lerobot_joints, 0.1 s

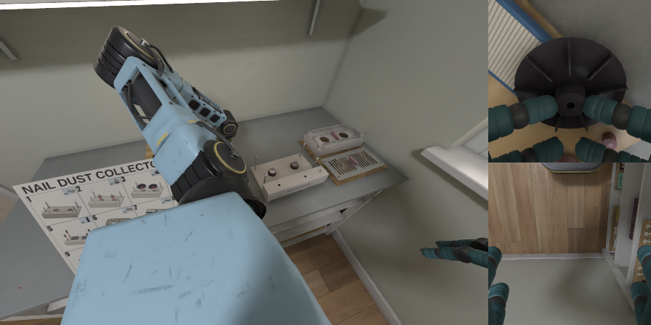R joints 108 22 -87 99 108 -97 -12, 411 -21 275, 0 0 -100, 0 100 0, 112, tips 19 -66 131, 19 66 131, -19 66 131, -19 -66 131. L joints 45 126 -95 116 87 -49 127, 127 581 21, -16 11 -98, 67 -72 -19, 16, tips 19 17 108, 19 -16 108, -19 -12 107, -19 12 106. Torso joints 701. Base. Head 72 49. Camera 76 77 578, 20 63 -75, 95 -30 0
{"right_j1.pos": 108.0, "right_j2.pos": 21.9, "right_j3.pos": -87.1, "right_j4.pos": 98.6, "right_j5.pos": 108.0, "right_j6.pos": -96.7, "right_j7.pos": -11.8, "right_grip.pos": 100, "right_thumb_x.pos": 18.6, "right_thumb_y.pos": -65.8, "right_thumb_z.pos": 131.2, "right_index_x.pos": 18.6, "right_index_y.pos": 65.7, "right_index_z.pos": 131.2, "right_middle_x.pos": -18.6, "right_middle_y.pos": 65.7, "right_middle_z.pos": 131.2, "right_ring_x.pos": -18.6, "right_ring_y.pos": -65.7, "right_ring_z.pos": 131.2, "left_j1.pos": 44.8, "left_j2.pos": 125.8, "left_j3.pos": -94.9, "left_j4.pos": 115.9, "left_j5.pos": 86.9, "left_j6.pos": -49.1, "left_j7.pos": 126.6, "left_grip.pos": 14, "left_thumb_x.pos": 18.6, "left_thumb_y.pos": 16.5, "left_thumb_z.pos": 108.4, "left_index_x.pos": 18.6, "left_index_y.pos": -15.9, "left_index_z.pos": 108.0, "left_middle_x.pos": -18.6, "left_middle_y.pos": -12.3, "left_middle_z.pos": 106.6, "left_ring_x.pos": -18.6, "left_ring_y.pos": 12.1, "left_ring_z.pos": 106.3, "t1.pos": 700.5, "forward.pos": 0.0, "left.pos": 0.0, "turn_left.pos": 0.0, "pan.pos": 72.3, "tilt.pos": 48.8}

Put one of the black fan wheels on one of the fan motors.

{"right_j1.pos": 107.9, "right_j2.pos": 21.9, "right_j3.pos": -87.1, "right_j4.pos": 98.6, "right_j5.pos": 108.0, "right_j6.pos": -96.7, "right_j7.pos": -11.8, "right_grip.pos": 100, "right_thumb_x.pos": 18.6, "right_thumb_y.pos": -65.8, "right_thumb_z.pos": 131.2, "right_index_x.pos": 18.6, "right_index_y.pos": 65.7, "right_index_z.pos": 131.2, "right_middle_x.pos": -18.6, "right_middle_y.pos": 65.7, "right_middle_z.pos": 131.2, "right_ring_x.pos": -18.6, "right_ring_y.pos": -65.7, "right_ring_z.pos": 131.2, "left_j1.pos": 45.5, "left_j2.pos": 128.6, "left_j3.pos": -88.1, "left_j4.pos": 117.1, "left_j5.pos": 92.2, "left_j6.pos": -56.2, "left_j7.pos": 123.6, "left_grip.pos": 1, "left_thumb_x.pos": 18.6, "left_thumb_y.pos": 13.2, "left_thumb_z.pos": 106.6, "left_index_x.pos": 18.6, "left_index_y.pos": -10.0, "left_index_z.pos": 105.0, "left_middle_x.pos": -18.6, "left_middle_y.pos": -11.0, "left_middle_z.pos": 106.1, "left_ring_x.pos": -18.6, "left_ring_y.pos": 11.3, "left_ring_z.pos": 106.3, "t1.pos": 700.5, "forward.pos": 0.1, "left.pos": 0.0, "turn_left.pos": 0.0, "pan.pos": 72.3, "tilt.pos": 48.8}
